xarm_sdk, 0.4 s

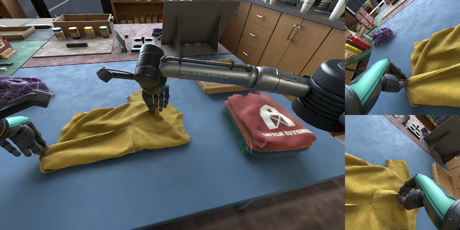R 570 13 35, -9 0 -100, 99 -7 -9, 0, tips 15 40 123, 21 54 125, 4 55 124, -12 53 122, -28 55 109. L 448 310 29, -9 -5 -99, -85 -51 10, 0, tips 14 -40 125, 22 -52 126, 4 -51 126, -13 -50 122, -28 -52 110. Base. Head -6 30. Camera 205 -9 377, 70 -9 -71, -10 -99 3
right.set_servo_cartesian([570.4, 12.6, 35.4, -175.0, 0.4, 86.1])
right.set_gripper_position(0)
right.move_thumb(14.9, 40.2, 122.9)
right.move_index(21.0, 54.3, 125.0)
right.move_middle(4.1, 54.5, 124.4)
right.move_ring(-12.5, 52.5, 121.6)
right.move_little(-28.0, 54.6, 109.3)
left.set_servo_cartesian([447.6, 310.2, 29.0, 174.1, 0.0, -59.0])
left.set_gripper_position(0)
left.move_thumb(14.5, -40.1, 124.9)
left.move_index(21.9, -52.4, 126.3)
left.move_middle(3.8, -51.3, 125.8)
left.move_ring(-12.6, -50.2, 121.6)
left.move_little(-27.9, -52.0, 109.5)
base.move(0.0, 0.0, 0.0)
head.move(-6.0, 29.9)

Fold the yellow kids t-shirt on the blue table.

right.set_servo_cartesian([587.4, 14.9, 36.2, -178.0, 0.3, 89.9])
right.set_gripper_position(153)
right.move_thumb(15.1, 30.0, 124.8)
right.move_index(21.1, 63.6, 125.3)
right.move_middle(4.0, 63.9, 125.2)
right.move_ring(-12.5, 64.6, 121.5)
right.move_little(-27.8, 65.7, 109.3)
left.set_servo_cartesian([465.0, 313.3, 31.2, 177.4, -0.2, -58.5])
left.set_gripper_position(67)
left.move_thumb(14.7, -34.0, 124.3)
left.move_index(20.7, -59.5, 125.5)
left.move_middle(4.0, -59.7, 125.4)
left.move_ring(-12.7, -59.6, 121.6)
left.move_little(-27.2, -61.3, 109.0)
base.move(0.0, -0.1, 0.0)
